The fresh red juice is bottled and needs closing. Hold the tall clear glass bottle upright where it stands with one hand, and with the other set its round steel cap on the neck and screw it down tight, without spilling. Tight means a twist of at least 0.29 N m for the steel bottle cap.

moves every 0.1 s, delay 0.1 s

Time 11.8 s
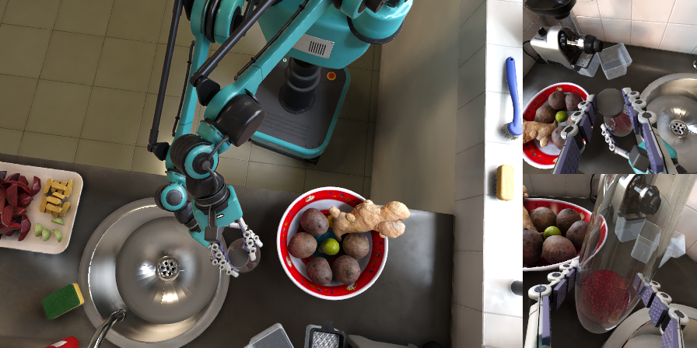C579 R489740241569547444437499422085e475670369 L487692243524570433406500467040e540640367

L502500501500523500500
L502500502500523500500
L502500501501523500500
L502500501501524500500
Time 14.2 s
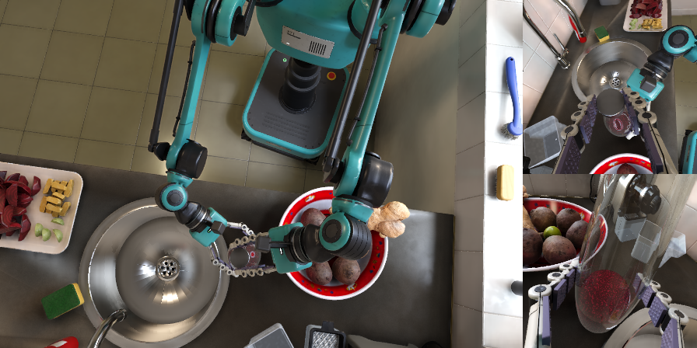C579 R489740241568547445437500422085e475670369 L489693242430570487481500598040e565639355

L500500501500519500500
L500500501500515500516
L500500502500509500500
hold
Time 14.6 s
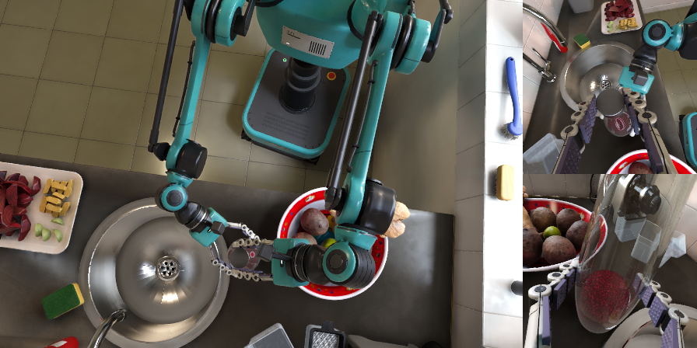C579 R489740241568547445437500422085e475670369 L489693242429570502503500600040e563653345

hold
hold
hold
hold
L500498502499496500500
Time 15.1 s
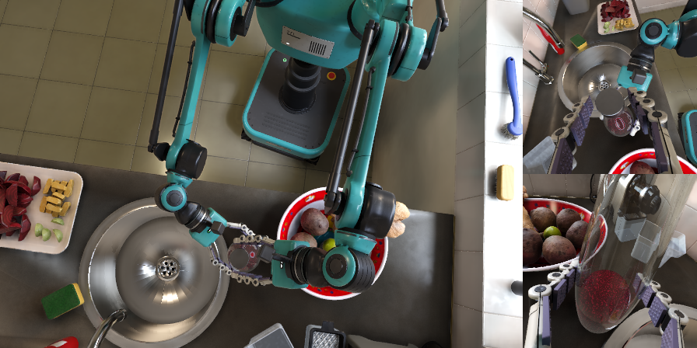C579 R489740241569547445437500422085e475670369 L489693242429570504505500600056e563656343

L500498502499491500500
L500498503500484500500
L500498503500480499500
L500498503500478499500
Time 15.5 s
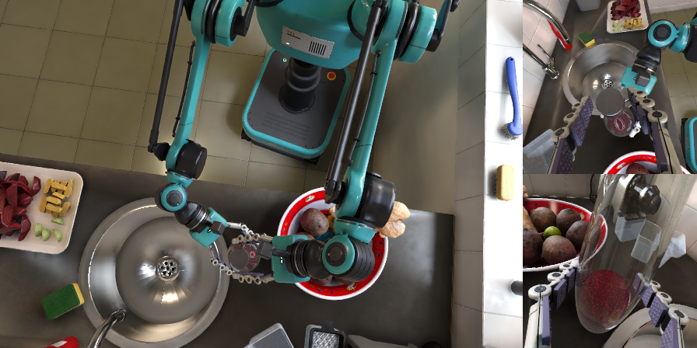C579 R489740241569547445437500422085e475670369 L489693242429570495493500600056e564648348

L500498503500478500500
L501498503500477500500
L501498503500477500500
L500498503500477500500
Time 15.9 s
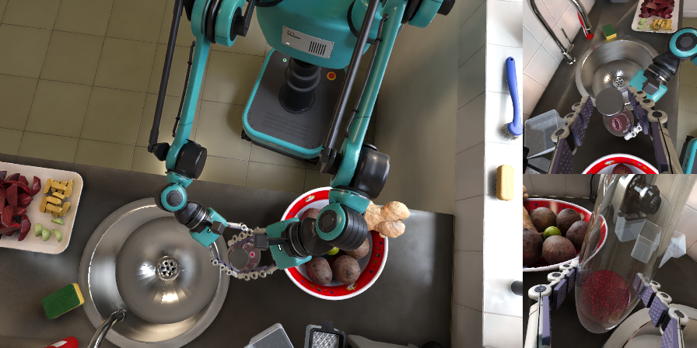C579 R489740241569547445437500422085e475670369 L489693242433570476466500594056e565635358

L500498502500478499500
L499498502500478499500
L499498502499478500500
L499497502499477500500
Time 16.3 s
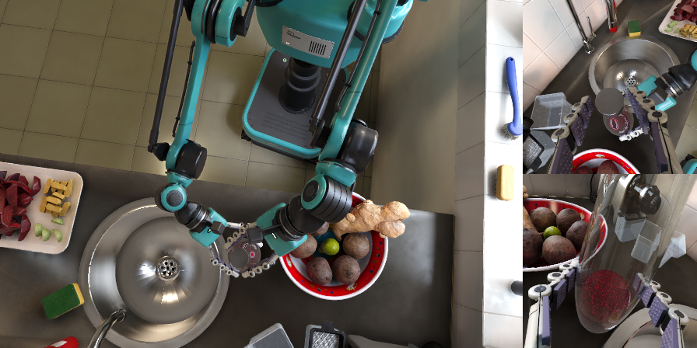C579 R489740241569547445437500422085e475670369 L488693243443571459441500581056e564629366

L500497502499477500500
L500498502500477500500
L500498502500477500500
L499498502500477500500
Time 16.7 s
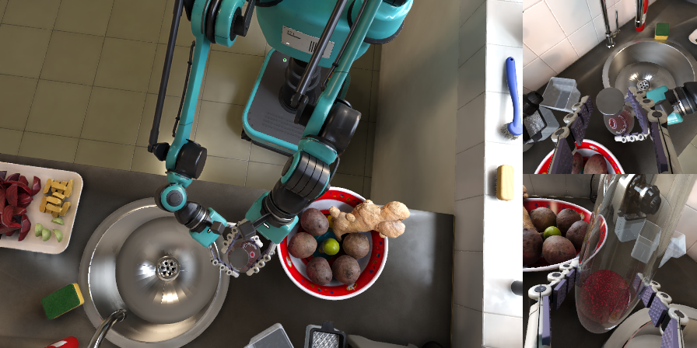C579 R489740241569547445437500422085e475670369 L488693243456571444421500562056e562625372

L499498502500477500500
L499498502500477500500
L499498502500477500500
L500498501500477500500
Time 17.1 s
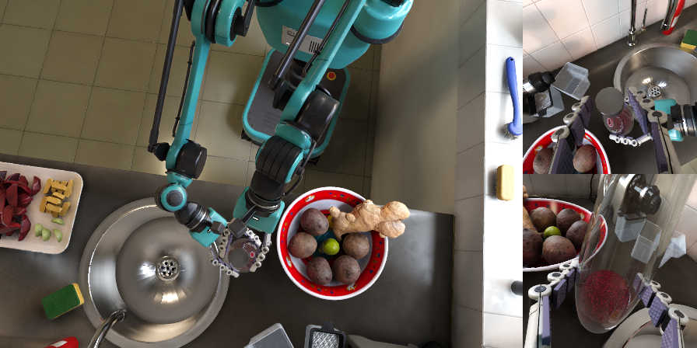C579 R489740241569547445437500422085e475670369 L488693243474571434407500537056e559624375

L499498501500477500500
L499498501500477500500
L500498502500477500500
L500498501499477500500
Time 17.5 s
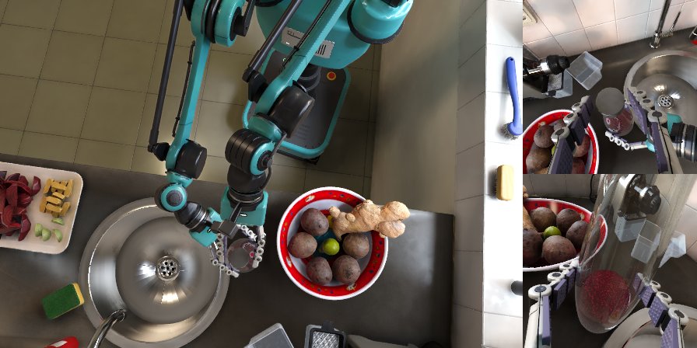C579 R489740241569547445437500422085e475670369 L487693243493571430401500510056e554627374

L500498501499477500500
L499498501500477500500
L499498501500477500500
L500498501500477500500
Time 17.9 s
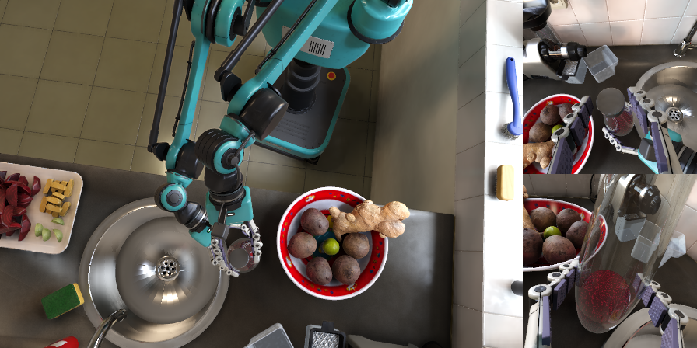C579 R489740241569547445437500422085e475670369 L487693243512571431402500482056e547632371

L500498501500478500500
L500498501500482500500
L500498501499486499500
L501499501499492499500
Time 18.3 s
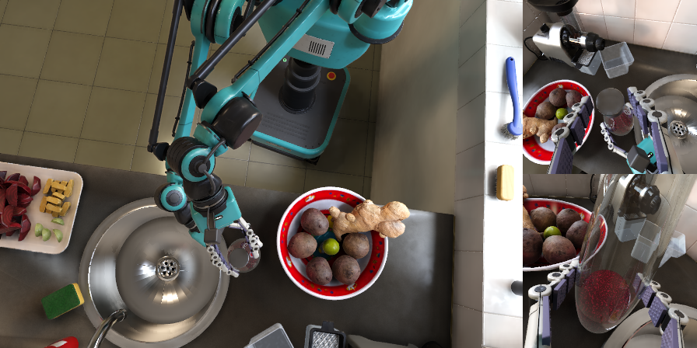C579 R489740241569547445437500422085e475670369 L487693243529571436409500458056e539642366

hold
hold
L501498502500500500460
L501498502500500500460
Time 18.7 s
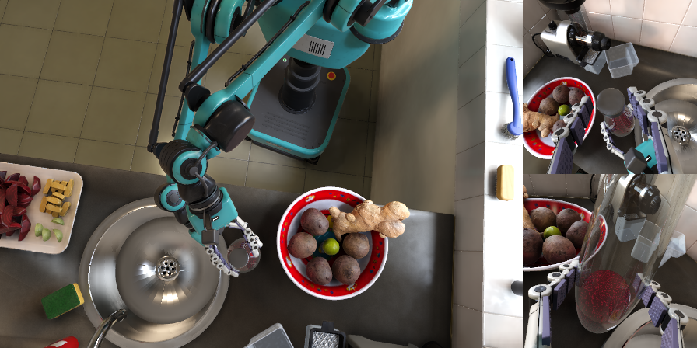C579 R489740241569547445437500422085e475670369 L487693243533570437411500454056e537646364

L501498501500500500460
hold
hold
hold
hold
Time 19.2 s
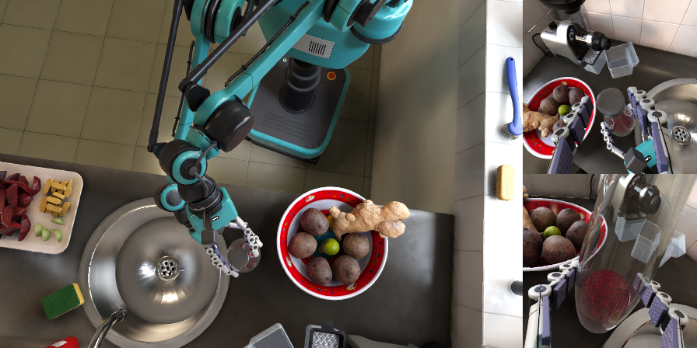C579 R489740241569547445437500422085e475670369 L487693243533570437411501454056e537646364

L501498502500500501460
L501498502500500500460
L501498502500500500490
L501498501500500500490
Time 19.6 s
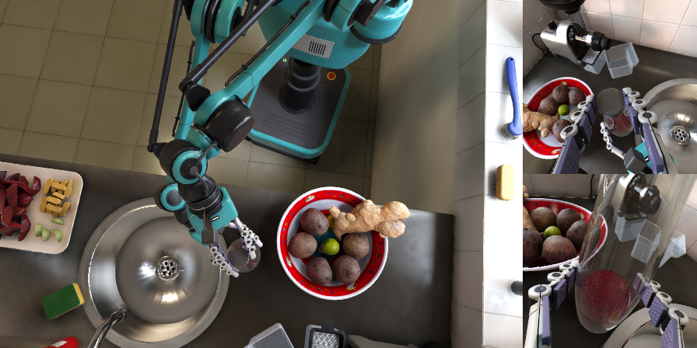C579 R489740241569547445437500422085e475670369 L486693243533570437411500454041e537646364

L502498501500500500490
hold
hold
hold
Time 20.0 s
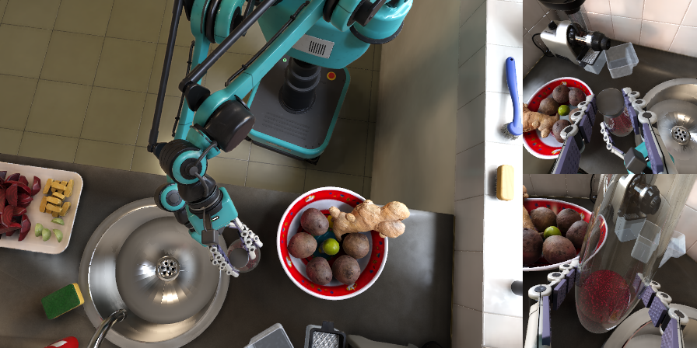C579 R489740241569547445437500422085e475670369 L486693243533570437411500454041e537646364

hold
L502498502500504500500
L502498502500509500500
L502498502500516500500
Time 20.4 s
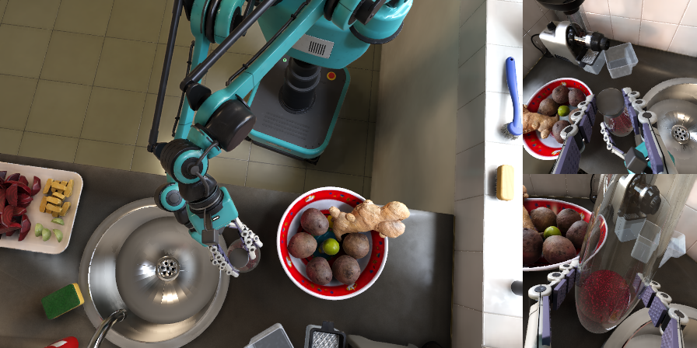C579 R489740241569547445437500422085e475670369 L486693243531570436410500456041e537645365

L502498501500520500500
L502498501500522500500
L502498501500522500500
L502498502500523500500
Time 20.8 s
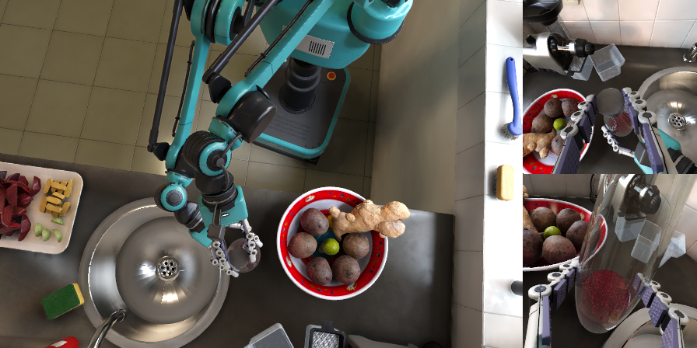C579 R489740241569547445437500422085e475670369 L487693243515570431402500478041e544636370

L502498502500523500500
L502499501500523500500
L502499501501522500500
L502499501501522500500
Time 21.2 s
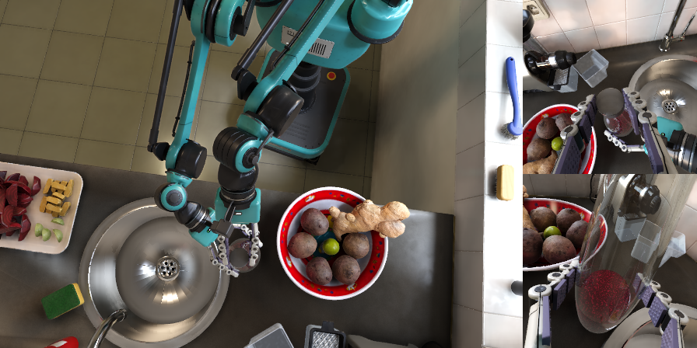C579 R489740241568547445437500422085e475670369 L487693243496570429400500507041e551628374

L502499501501522500500
L502499501500523500500
L502499501500523500500
L502499501501523500500
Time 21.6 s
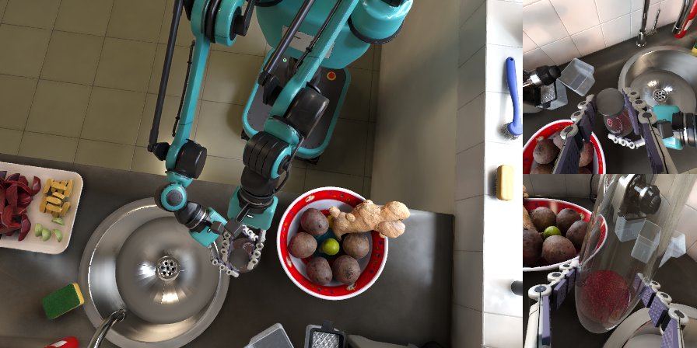C579 R489740241569547445437500422085e475670369 L488693243476570433406500534041e557625375

L502499501501522500500
L502499501500523500500
L502499501500523500500
L502499501501523500500
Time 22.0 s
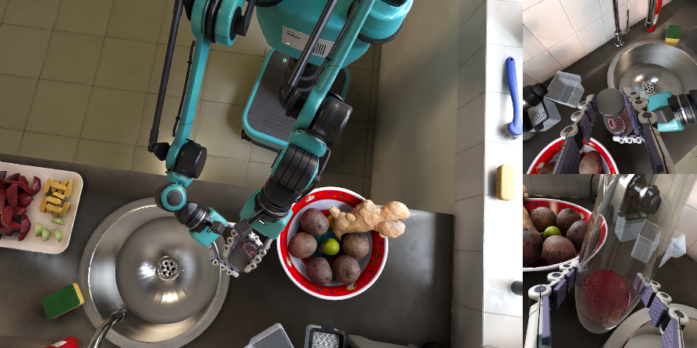C579 R489740241568547445437500422085e475670369 L488693243459570442419500558041e561624374

L501499501501523500500
L501498501500523500500
L501498501500523500500
L501499501501523500500
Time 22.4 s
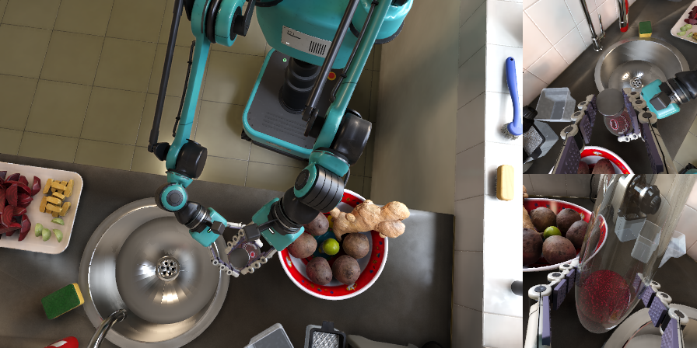C579 R489740241568547445437500422085e475670369 L488693243444570456438501579041e564627369

L501499500501523500500
L501499501500522500500
L501499501500522500500
L500498501500523500500
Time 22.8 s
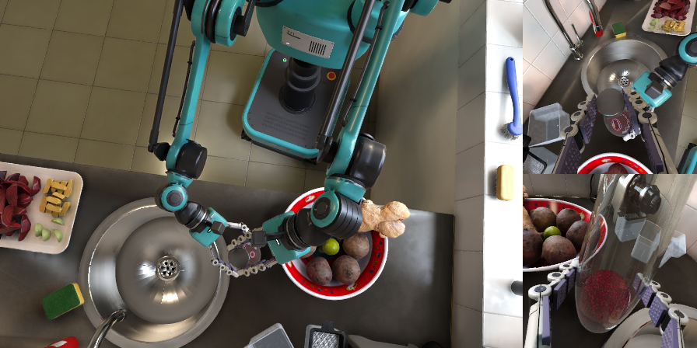C579 R489740241568547445437500422085e475670369 L488693242434570473462500593041e565632362

L500498500501523500500
L500498500500523500500
L501498501500521500500
L501498501500518500500
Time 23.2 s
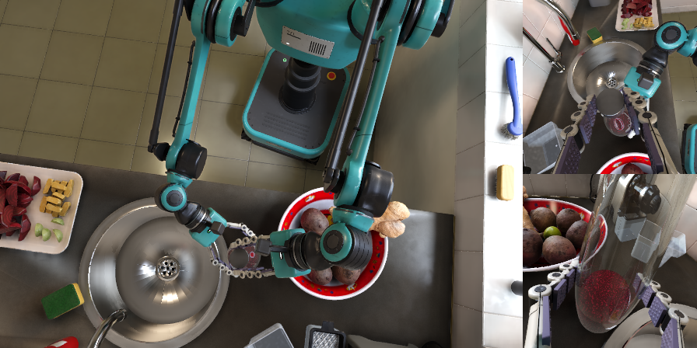C579 R489740240568547445437500422085e475670369 L488693242430571492490500599041e564643352

L501498502500513500516
L501498502500508500500
hold
L500499502
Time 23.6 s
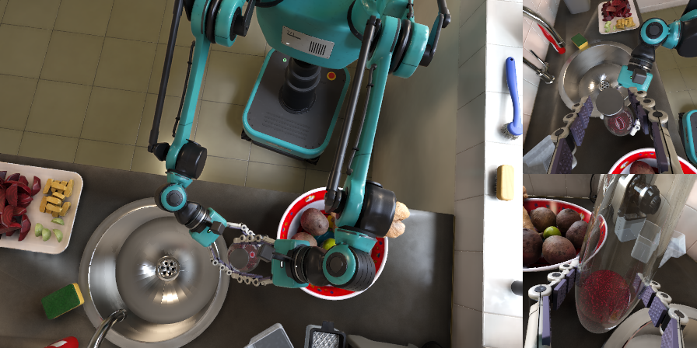C579 R489740240569547445437500422085e475669369 L489693242429571503505500600057e563655344

L500499502500499500500
L500499502500495500500
L500498502500490500500
L500498503500484500500
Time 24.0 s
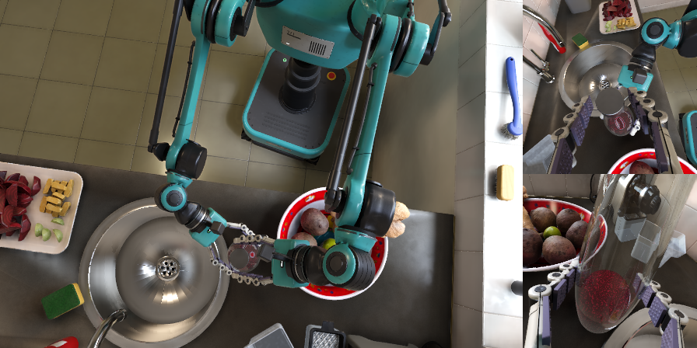C579 R489740240569547445437500422085e475670369 L489693242429570501502500600057e563654344

L500498503500479500500
L500498504500477500500
L500498503500476500500
L500498503500476500500
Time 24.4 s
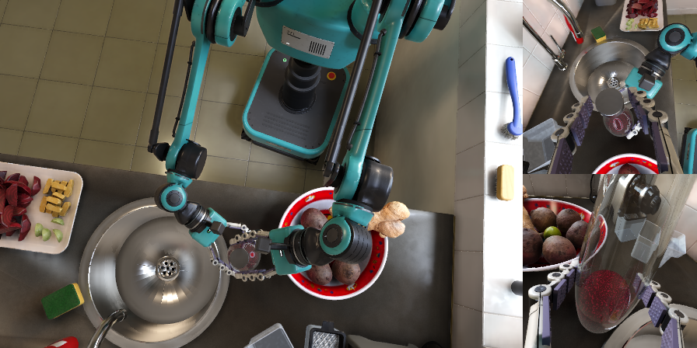C579 R489740241569547445437500422085e475670369 L489693242431570484478500597057e565640354

L500498502500476499500
L499498503500476499500
L500498502499476499500
L500498502499476500500
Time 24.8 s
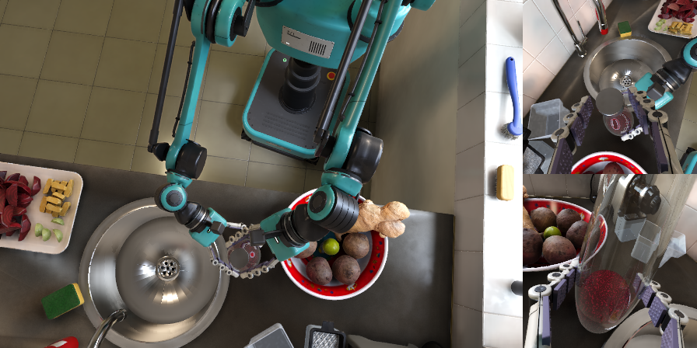C579 R489740241569547445437500422085e475670369 L488693243439571465450500587057e565631364

L500497502500476500500
L499497502500476500500
L499498502500476500500
L499498502500476500500
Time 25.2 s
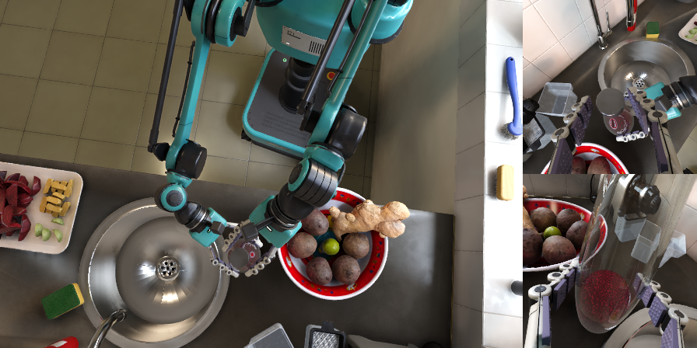C579 R489740241569547445437500422085e475670369 L488693243452571448427500568057e563626371

L499498502500476500500
L500498502500476500500
L500498502500476500500
L500498502499476500500
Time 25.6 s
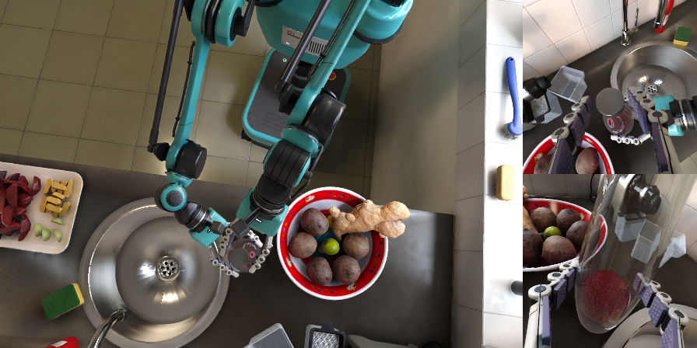C579 R489740241569547445437500422085e475670369 L488693243468571437410500544057e560624374

L499498501499476500500
L499498501500476500500
L499498501500475500500
L500498501500475500500
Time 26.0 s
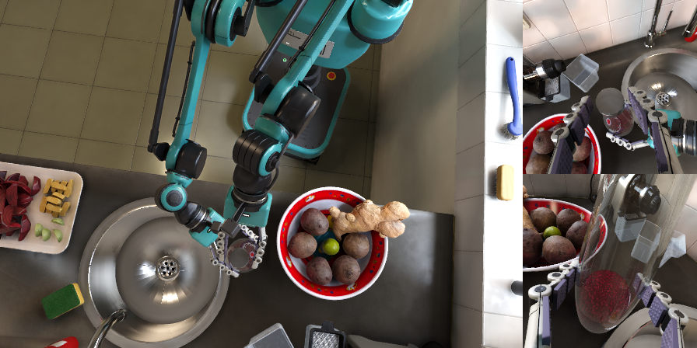C579 R489740241569547445437500422085e475670369 L487693243488571430401500517057e555626375

L500498502500476500500
L500498502500476500500
L500498501499476500500
L499498501499476500500
